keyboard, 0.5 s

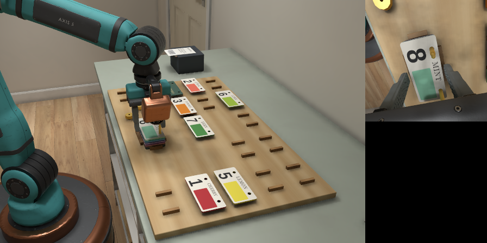R -92 507 888, -1 100 0, 95 1 30, 62. Camera 565, 0 49 87, 100 0 0

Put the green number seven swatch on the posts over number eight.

> d59 r15 w18
